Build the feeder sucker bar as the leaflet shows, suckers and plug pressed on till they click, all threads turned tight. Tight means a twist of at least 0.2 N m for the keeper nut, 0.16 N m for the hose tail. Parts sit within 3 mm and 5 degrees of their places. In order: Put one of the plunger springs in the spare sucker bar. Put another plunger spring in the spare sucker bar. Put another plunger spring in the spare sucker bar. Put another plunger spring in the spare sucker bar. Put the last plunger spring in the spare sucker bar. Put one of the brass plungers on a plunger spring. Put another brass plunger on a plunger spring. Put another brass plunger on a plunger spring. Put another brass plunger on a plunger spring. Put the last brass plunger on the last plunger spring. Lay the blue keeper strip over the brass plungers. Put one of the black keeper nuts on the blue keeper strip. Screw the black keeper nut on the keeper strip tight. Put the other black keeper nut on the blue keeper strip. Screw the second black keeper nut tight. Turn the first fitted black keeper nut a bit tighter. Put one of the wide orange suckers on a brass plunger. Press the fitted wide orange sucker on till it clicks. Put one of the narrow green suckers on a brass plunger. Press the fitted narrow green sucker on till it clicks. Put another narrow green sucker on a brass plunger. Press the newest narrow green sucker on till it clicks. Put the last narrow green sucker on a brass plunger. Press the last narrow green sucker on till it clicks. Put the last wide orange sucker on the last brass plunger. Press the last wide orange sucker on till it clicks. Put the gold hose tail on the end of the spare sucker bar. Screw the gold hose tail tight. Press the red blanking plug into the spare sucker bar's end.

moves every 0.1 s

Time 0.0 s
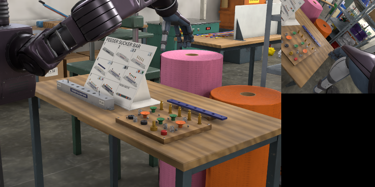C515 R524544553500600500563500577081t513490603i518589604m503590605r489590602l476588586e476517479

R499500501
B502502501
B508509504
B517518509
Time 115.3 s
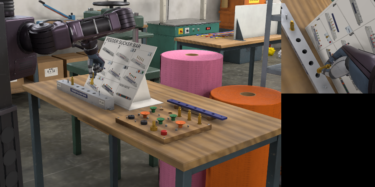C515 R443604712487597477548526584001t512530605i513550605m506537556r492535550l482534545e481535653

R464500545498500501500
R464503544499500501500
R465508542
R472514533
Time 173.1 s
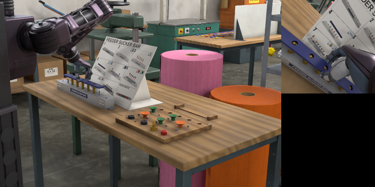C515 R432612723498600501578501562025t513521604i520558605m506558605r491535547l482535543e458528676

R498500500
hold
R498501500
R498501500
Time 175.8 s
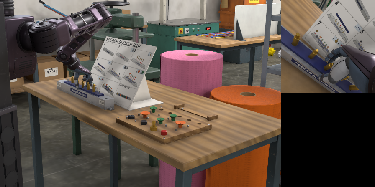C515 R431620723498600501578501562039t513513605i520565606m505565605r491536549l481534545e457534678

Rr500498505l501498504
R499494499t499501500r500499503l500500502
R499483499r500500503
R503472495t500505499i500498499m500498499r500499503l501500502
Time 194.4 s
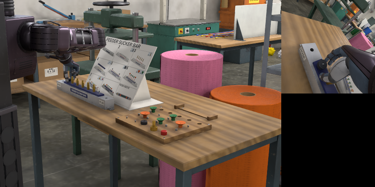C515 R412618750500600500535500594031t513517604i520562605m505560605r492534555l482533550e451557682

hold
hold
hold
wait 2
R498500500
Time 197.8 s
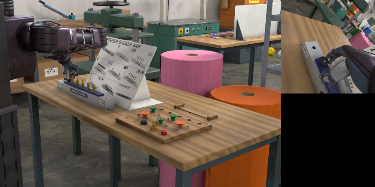C515 R412618747500600500535500594035t513517604i521567606m506562606r492534555l482533550e453557681

R517500522i498490499m499496499
R497500526i500496500m500500499
R479501517i500499500m500502500
R471499512i500501500
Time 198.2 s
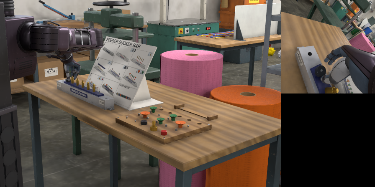C515 R411618755500600499535500594036t505513604i520561605m505561605r492534555l482533550e448558683

R469498510
R472499494t510508500
R482501475t506508500
R502500472t501502500
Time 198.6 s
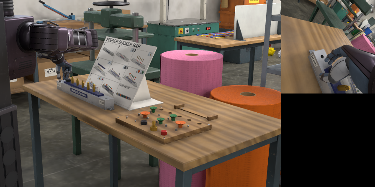C515 R402618752500600500535500594032t514517604i520562605m505562605r492534555l482533550e444559685

R520499482
R529499488m500498500
R532500488t499499500m498492499
R527500503m498489499e512496494
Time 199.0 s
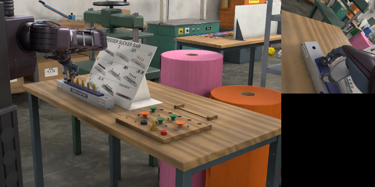C515 R410618747500600500535500594037t513518604i522570606m506564606r492534555l482533550e453559681

R517500522i498490499m499496499
R497499526i499496500m500499500
R479500517i500499500m501502500
R470500512i500501500
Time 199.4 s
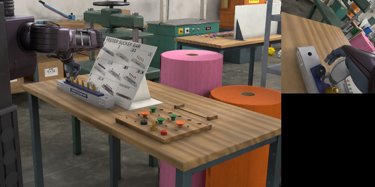C515 R411618755500600499535500594036t505513604i520561605m505561605r492534555l482533550e449559683

R469499510t505503500m500501500
R472499494t510508500e486500506
R482500475t506507500e507497497
R502499473t501502500e520495492
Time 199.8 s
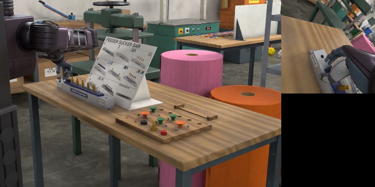C515 R401618751500600500535500594031t514518604i520562605m505562605r492534555l482533550e444559685

R520499483t499500500
R529499488
R532501487m498493499
R527501503i499496500m498490498
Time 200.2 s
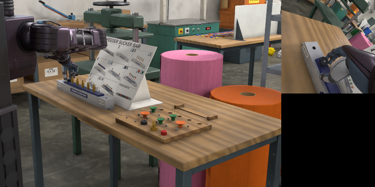C515 R412618747500600500535500594035t513517604i521568605m505563605r492534555l482533550e453558681

R518500522i498491500
R497499526m500499500
R479500517i500499500m500501500
R470500511e473500513
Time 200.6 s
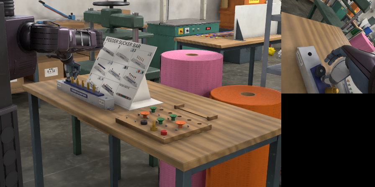C515 R411618755500600499535500594035t504513604i520561605m505561605r492534555l482533550e449559683

R470499510i500501500e473499512
R471498494t512507501e488497505
R481500476t508509500
R502499472t502502500
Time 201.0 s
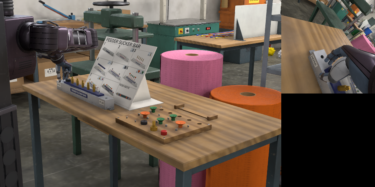C515 R402618753500600500535500594031t514517604i520562605m505561605r492534555l482533550e443559685

R520499483t499500500
R527500498
R529501504m498496500
R519500503m497492499
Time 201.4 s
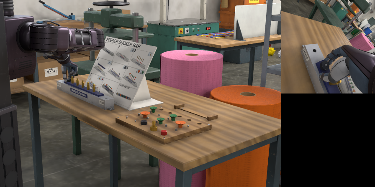C515 R411618750500600500535500594032t513518604i520562606m506562605r492534555l482533550e450558682

Rm499498500
hold
Rm500501500
hold
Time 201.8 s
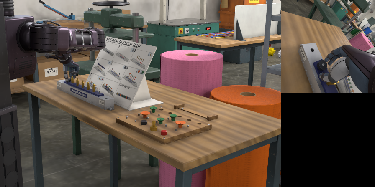C515 R411618750500600500535500594032t513517605i520562605m505561605r492534555l482533550e451558682

R496499501500497501500
R491499503500491502500
R489499504501487503500
R493499502501485504500
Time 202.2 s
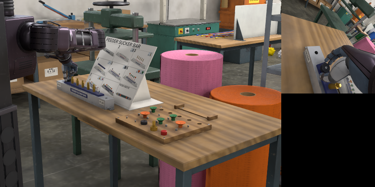C515 R408618752497600500523500597032t513517605i520562605m505562605r492534555l482533550e451559682

R498499500501485504500
R500499500501485504500e511497494
R500500500501488503500
hold
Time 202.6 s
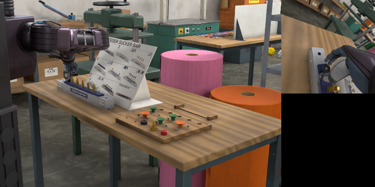C515 R408618752492600501505500600032t513517605i520562605m505562605r492534555l482533550e455558679

hold
hold
R500499499
R500499498t500505500i500494500m500495500
hold
